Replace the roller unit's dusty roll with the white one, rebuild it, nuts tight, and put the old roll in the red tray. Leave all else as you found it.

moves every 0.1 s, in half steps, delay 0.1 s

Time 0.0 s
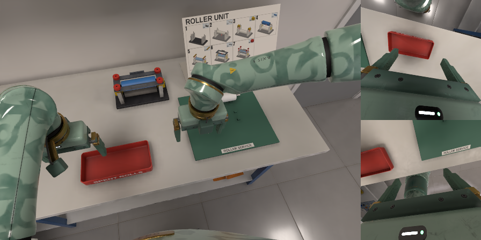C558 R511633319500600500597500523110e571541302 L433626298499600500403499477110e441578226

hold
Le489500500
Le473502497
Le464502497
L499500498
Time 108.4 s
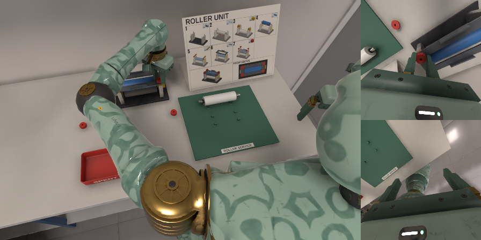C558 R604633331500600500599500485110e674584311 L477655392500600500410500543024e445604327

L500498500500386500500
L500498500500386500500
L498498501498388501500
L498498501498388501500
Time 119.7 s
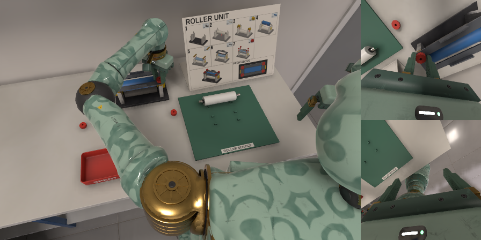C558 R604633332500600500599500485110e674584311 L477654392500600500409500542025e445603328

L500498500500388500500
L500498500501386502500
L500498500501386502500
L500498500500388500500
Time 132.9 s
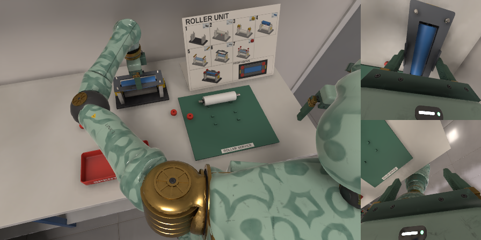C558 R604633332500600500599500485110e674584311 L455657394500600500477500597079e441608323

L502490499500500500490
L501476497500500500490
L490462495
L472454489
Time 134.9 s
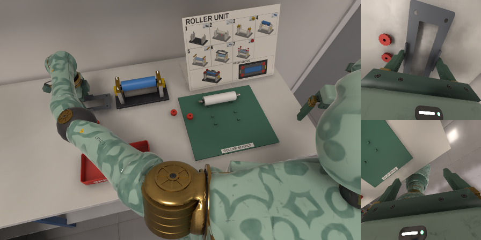C558 R604633332500600500599500485110e674584311 L399677376500600499477501597079e434612314

L500520500501500502500
hold
hold
hold
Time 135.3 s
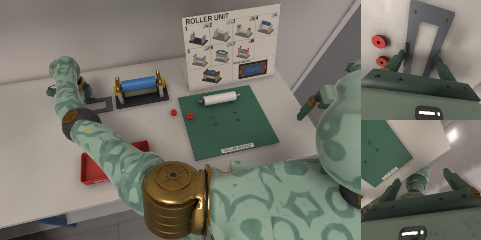C558 R604633332500600500599500485110e674584311 L399681377500600500477500597079e436614315

L502498499
L502498499500500500513
hold
hold
hold
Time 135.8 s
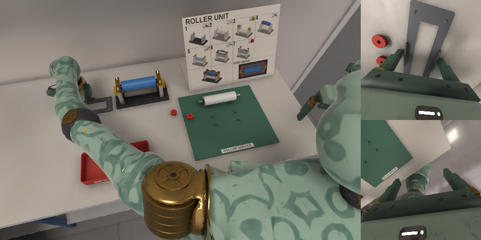C558 R604633332500600500599500485110e674584311 L399681377500600500477500597092e436614315

L500498500
L500486500
L502470499
L514454503
L529444508
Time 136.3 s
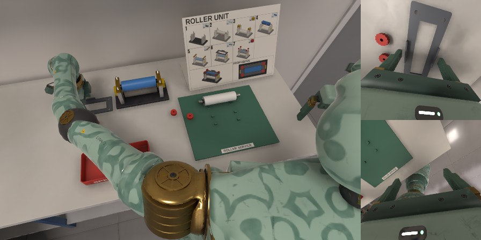C558 R604633332500600500599500485110e674585311 L400676377500600500477500597092e434613314

L552440519e487476488
L572440526
L584442528499500498500
L582448529
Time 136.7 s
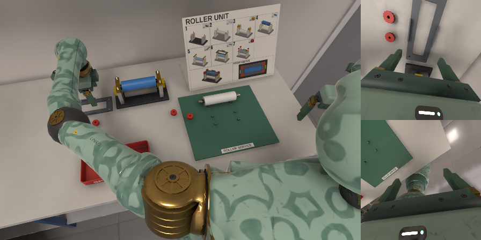C558 R604633332500600500599500485110e674585311 L412663381499600500477500597092e431609311

L575454527
L567460524
L554466518
L544472513
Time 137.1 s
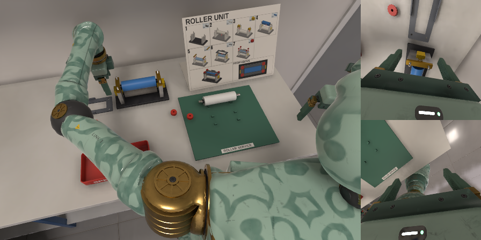C558 R604633332500600500599500485110e674584311 L428654387499600500477500597092e433606315

L532478511
L524486508
L512492504
hold
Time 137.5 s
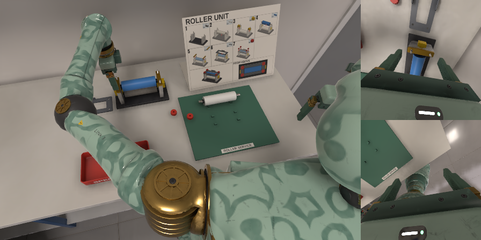C558 R604633332500600500599500485110e674584311 L434650389500600500477500597092e435605317

hold
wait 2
L499512498500500500503
L499526498
L500530500
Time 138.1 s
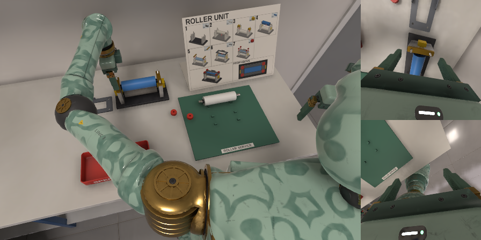C558 R604633332500600500599500485110e674584311 L434651389500600500477500597095e435605318

L500530500
L499526498
L502518499
L502510499
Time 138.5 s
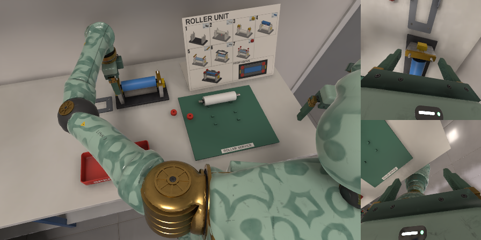C558 R604633332500600500599500485110e674585311 L434657389500600500477500597095e436608317

hold
L499498498
hold
L499498498500498500460
L500498500500498500460
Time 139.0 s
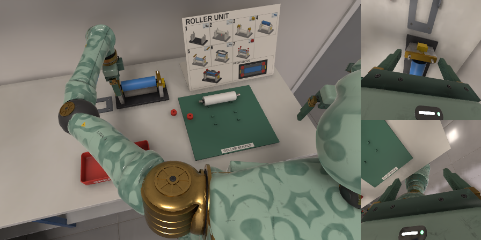C558 R604633332500600500599500485110e674585311 L434659389500600500477500597095e436608317

L500498500500500500460
L500498500500500500490
L502496499500500500490
L502482499500500500490
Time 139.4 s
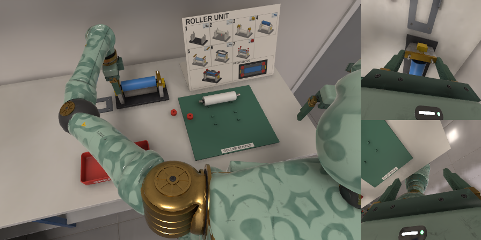C558 R604633332500600500599500485110e674585311 L434659389500600500476500597079e436608317

L499464498
L502442495
L505430490500496500500
L506448483500474500500
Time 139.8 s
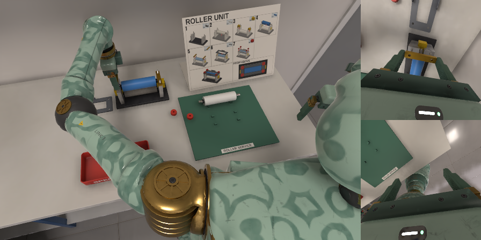C558 R604633332500600500599500485110e674585311 L434650389500600500476500597079e435605317

L509478479500448500500
L511496479500434500500
L510502477500430500500
L510506475499428498500
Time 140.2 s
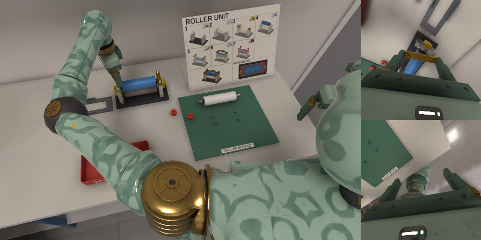C558 R604633332500600500599500485110e674585311 L436645385499600500441499580079e432602314

L512506474499428498500
L513510473500428500500
L514512475500430500500
L515514477499428498500
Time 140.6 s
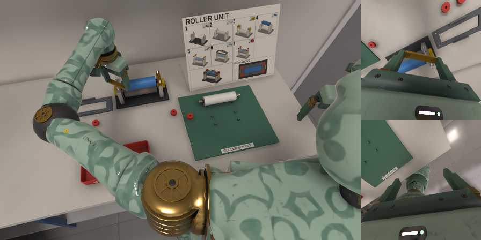C558 R604633332500600500599500485110e674585311 L439647379499600500408499538079e429601309

L517518476499428498500
L522522479500434500500
L528532479498442501500
L546556476498464501500
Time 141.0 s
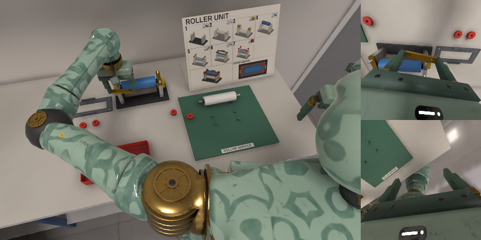C558 R604633332500600500599500485110e674585311 L443652375500600500401500487079e426601305

L564578476e502516499
L564580482
L554572490
L538564492
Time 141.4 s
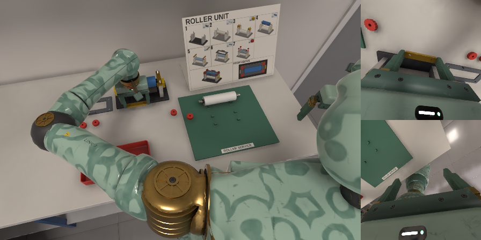C558 R604633332500600500599500485110e674584311 L456668371499600499403499477079e427604305

L524554495501500497500
L512542498
L504530499
L502514499
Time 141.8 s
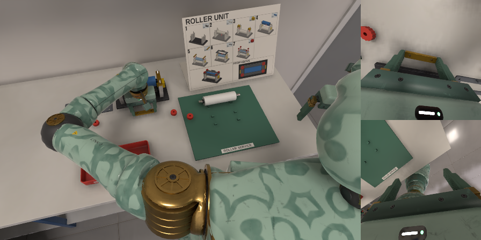C558 R604633332500600500599500485110e674584311 L460680370500600500403500477079e429609307

hold
L499502498
hold
L500498500500500500500
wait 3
L500500500500500500513
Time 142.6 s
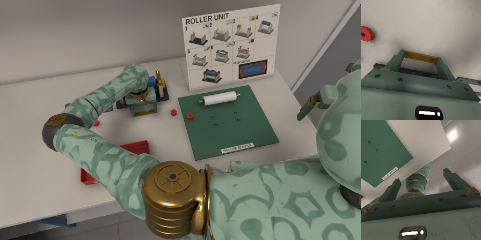C558 R604633332500600500599500485110e674584311 L460681370500600500403500477079e429610307

hold
hold
L499498498
hold
L500486500
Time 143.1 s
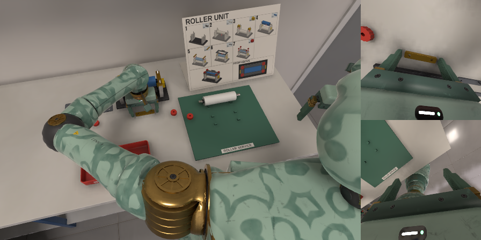C558 R604633332500600500599500485110e674584311 L460681370500600500403500477092e429610307

L502470499500502500500
L510452505500510500500
L520440514500524500500
L537424524500552500500
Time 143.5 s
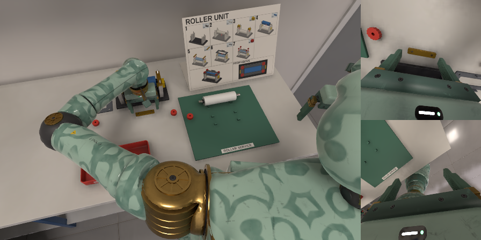C558 R604633331500600500599500485110e674584311 L462673371500600500402500482092e429608307

L550412535500578500500
L553406548500596500500
L547412557498602501500
L534426566500602500500
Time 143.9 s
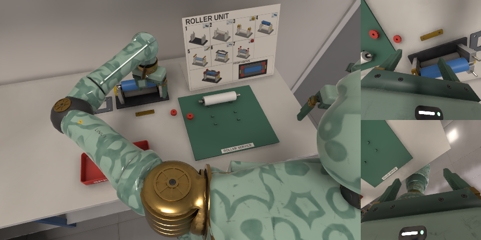C558 R604633332500600500599500485110e674584311 L472654380500600500409500541092e434604316

L519442572500600500500
L507464564500588500500
L502482551502578499500
L500504539503554501500
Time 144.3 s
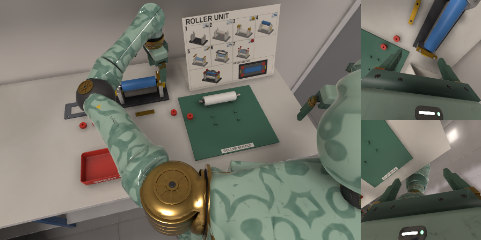C558 R604633332500600500599500485110e674584311 L476643394501600499459501591092e446602328

L498524529503526501500
L498532518503510501500
L498532507
L498520501
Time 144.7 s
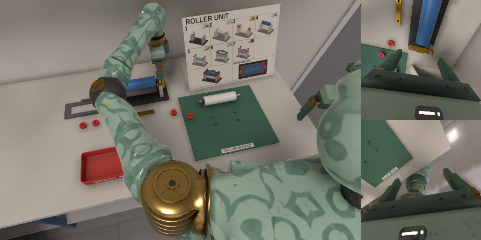C558 R604633332500600500599500485110e674584311 L476648399500600500478500597092e452605332

hold
L499500498
hold
hold
L499514498500500500503
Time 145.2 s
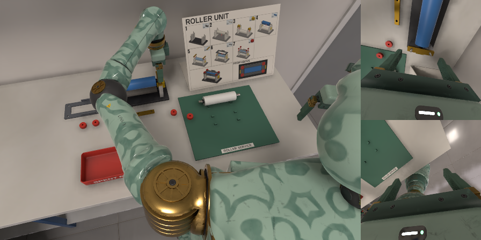C558 R604633332500600500599500485110e674584311 L476650399500600500477500597092e452606332

L499526498
L499532498
L499532498
L499528498500498500500
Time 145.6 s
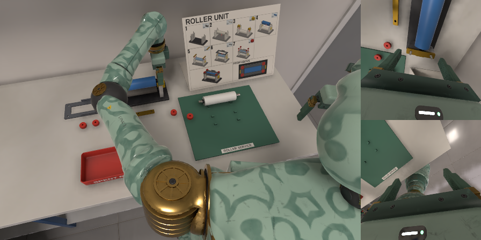C558 R604633332500600500599500485110e674584311 L475654399500600500477500597095e452609331

L499518498
L500508500
hold
hold
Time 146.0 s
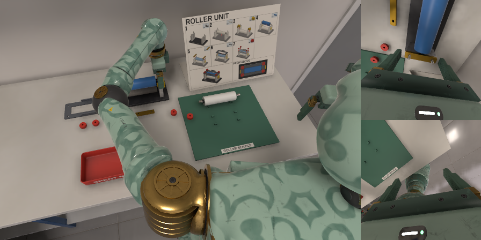C558 R604633332500600500599500485110e674584311 L475659399500600500476500597095e452611331

hold
L501500497500500500460
L501500497500500500460
L499500498500500500460
L499498498500500500490
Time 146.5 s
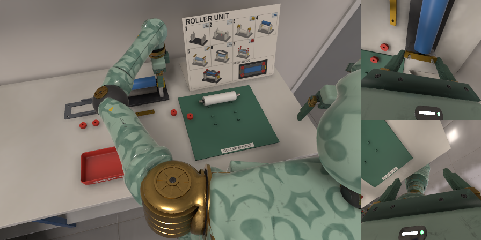C558 R604633332500600500599500485110e674584311 L475659399500600500476500597079e452611331

L499490498500500500490
L500476500500500500490
L499456498
L498436494
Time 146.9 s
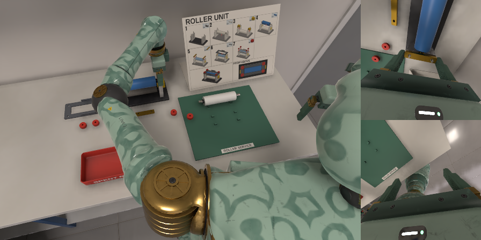C558 R604633332500600500599500485110e674584311 L475656399500600500476500597079e452610331

L495444481500490500500
L490474463500470500500
L488506451497450499500
L486522447497438499500
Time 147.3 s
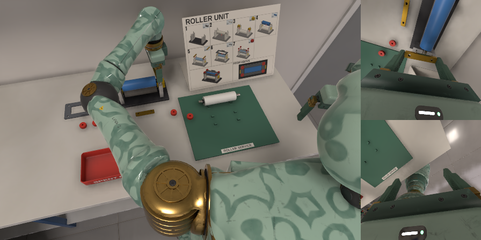C558 R604633332500600500599500485110e674584311 L474647394499600501462499592079e447605329

L485532444500432500500
L485538437500432500500
L482544432497430499500
L481544432497430499500
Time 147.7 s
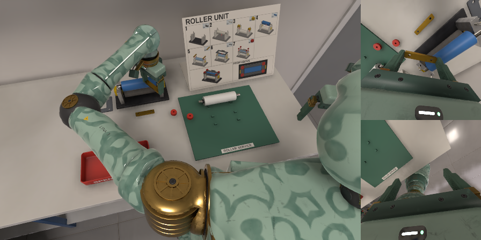C558 R604633332500600500599500485110e674584311 L470655381499600501422499563079e437605319

L481544432499430498500
L483542434499432498500
L485538439500434500500
L488532451498436501500
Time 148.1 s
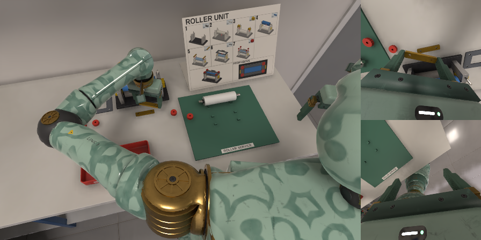C558 R604633332500600500599500485110e674584311 L466664367500600500401500515079e429606308

L489530461498446501500
L491532465500462500500
L492538469500476500500
L493544477
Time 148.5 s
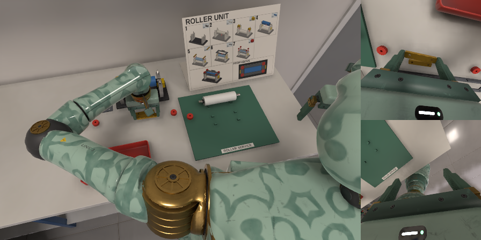C558 R604633332500600500599500485110e674584311 L464672359500600500402500479079e425606300

L496542484
L500534494
L499522498
hold
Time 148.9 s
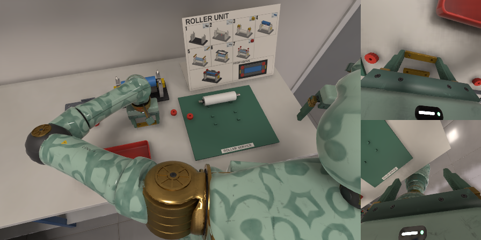C558 R604633332500600500599500485110e674584311 L464681356500600500403500478079e424608299

hold
hold
L500500500500498500513
hold
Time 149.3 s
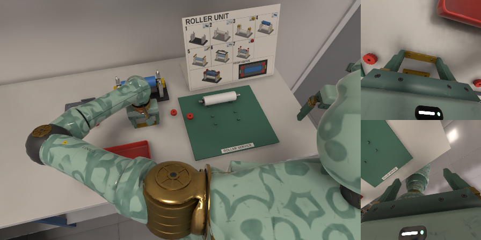C558 R604633332500600500599500485110e674584311 L463681356500600500403500477080e424608299

L500500500500500500500
hold
L501496497
L501484497
L499468503
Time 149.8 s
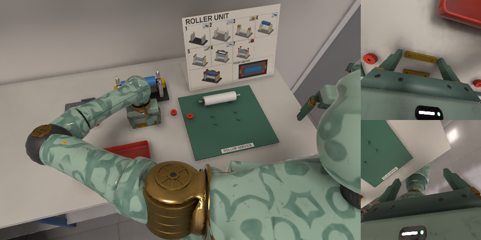C558 R604633332500600500599500485110e674584311 L464680356500600500403500477092e424608298

L497452514
L495444526500506500500
L493446537500536500500
L490454542500566500500
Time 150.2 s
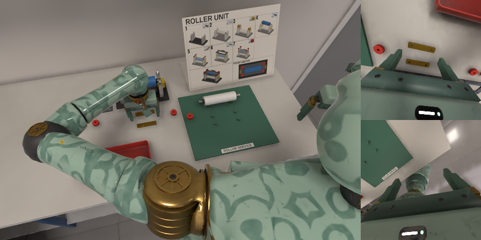C558 R604633332500600500599500485110e674584311 L463670360500600500402500482092e424605299

L487450556500586500500
L484442570500594500500
L483438577500596500500
L482440576500592500500
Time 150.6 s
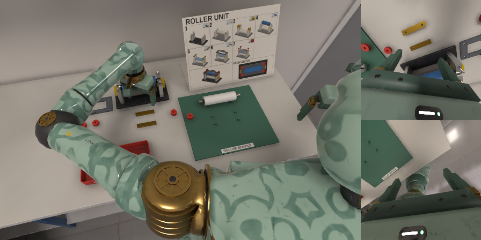C558 R604633332500600500599500485110e674584311 L459658374500600500411501546092e428605307

L483448567503588501500
L487458556503582501500
L489470545503572501500
L490482536503558501500
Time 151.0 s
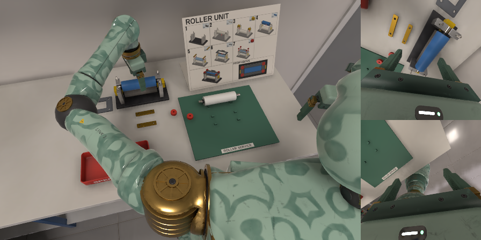C558 R604633332500600500599500485110e674584311 L456648387501600499457501590092e436604318

L491500531501534502500
L494516528
L496524517
L498524505
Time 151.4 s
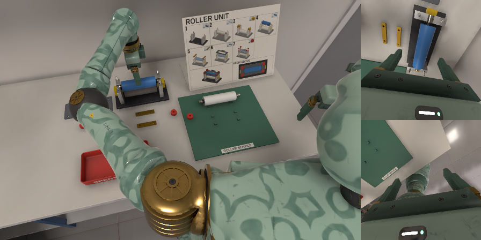C558 R604633332500600500599500485110e674584311 L455649394500600499477501597092e441605324

L500514500
hold
hold
L499500498
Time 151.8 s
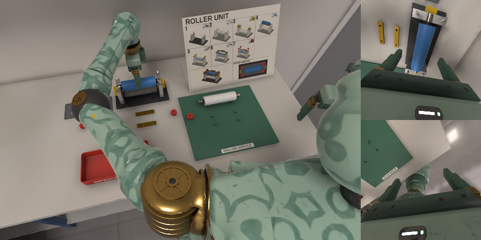C558 R604633332500600500599500485110e674584311 L455652394500600499476500597092e442607324

hold
hold
hold
L500510500500500500465
L497522499
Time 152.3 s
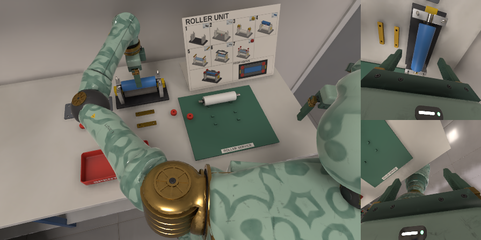C558 R604633332500600500599500485110e674584311 L455652394500600500476500597092e442607324

L497532499
L499536498
L502534499502502499500
L500530500
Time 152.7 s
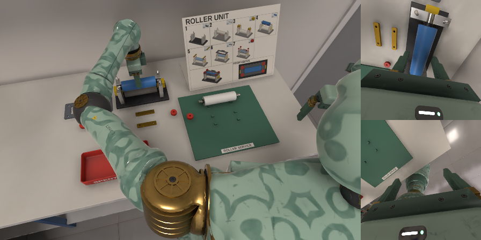C558 R604633332500600500599500485110e674584311 L454658394500600499476501597057e442610323

L499522498
L499516498
L502508499
L502502499
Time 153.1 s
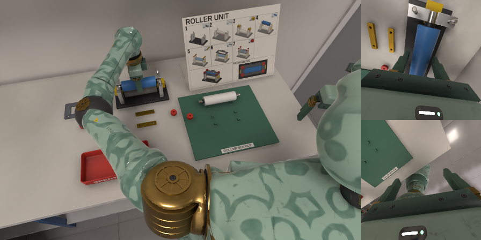C558 R604633332500600500599500485110e674584311 L454664394500600500477500597057e442612323

hold
hold
L499500498500500500460
L499500498500500500460
L500498500500500500460
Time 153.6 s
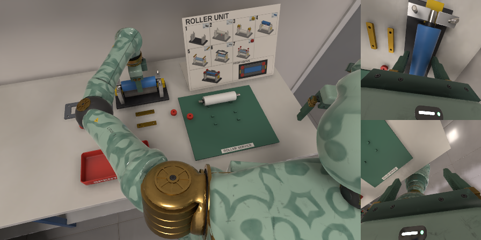C558 R604633332500600500599500485110e674584311 L454664394500600500477500597049e442613323

L499498498500500500490
L499490498500500500490
L500476500500500500490
L502452499
